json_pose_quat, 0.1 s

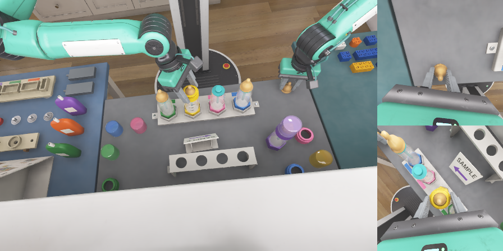R 451 -38 138, 15 27 -95, 87 -49 0, 52. L 405 315 17, 1 0 -100, -26 -97 0, 29. Base. Camera 792 -22 672, -39 -5 -92, 9 99 -9
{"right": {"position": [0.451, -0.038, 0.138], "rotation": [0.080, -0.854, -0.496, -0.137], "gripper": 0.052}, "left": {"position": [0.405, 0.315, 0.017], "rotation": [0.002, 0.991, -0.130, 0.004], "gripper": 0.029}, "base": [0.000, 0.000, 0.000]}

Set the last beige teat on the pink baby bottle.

{"right": {"position": [0.451, -0.038, 0.135], "rotation": [0.080, -0.854, -0.496, -0.136], "gripper": 0.046}, "left": {"position": [0.405, 0.315, 0.018], "rotation": [0.001, 0.991, -0.130, 0.003]}}
